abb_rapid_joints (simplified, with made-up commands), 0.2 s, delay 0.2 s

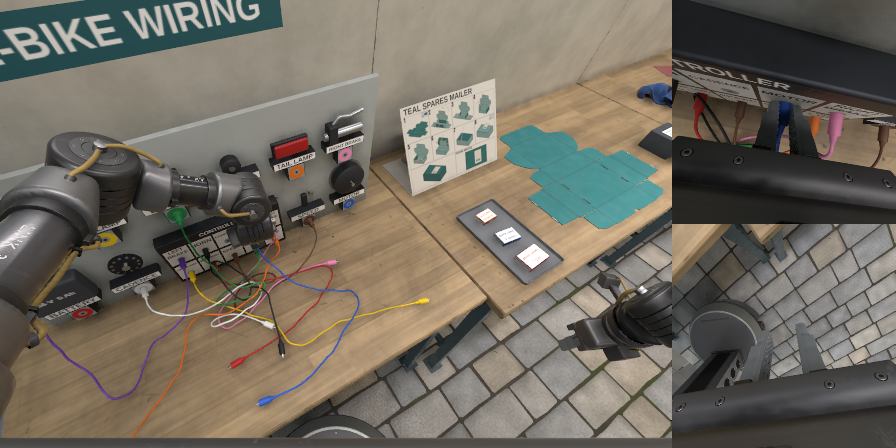R joints 84 81 -122 119 -51 -21 -65, 321 -489 953, 10 1 -100, 10 -99 0, 28. L joints 79 15 -123 79 -58 -39 6, 625 235 920, 50 29 -81, 48 -88 -2, 13. Torso joints 906. Base. Head 0 52. Camera 125 0 1595, 62 0 -78, 0 -100 0
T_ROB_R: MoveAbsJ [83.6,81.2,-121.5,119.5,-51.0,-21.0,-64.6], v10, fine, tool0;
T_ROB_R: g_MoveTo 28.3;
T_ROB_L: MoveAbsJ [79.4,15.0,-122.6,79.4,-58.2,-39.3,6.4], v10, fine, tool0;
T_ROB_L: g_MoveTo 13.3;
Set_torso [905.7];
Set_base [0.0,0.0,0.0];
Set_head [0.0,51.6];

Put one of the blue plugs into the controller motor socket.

T_ROB_R: MoveAbsJ [83.6,81.2,-121.5,119.5,-51.0,-21.1,-64.5], v10, fine, tool0;
T_ROB_L: MoveAbsJ [79.5,15.1,-122.6,80.2,-58.3,-39.7,6.4], v20, fine, tool0;
T_ROB_L: g_MoveTo 28.3;
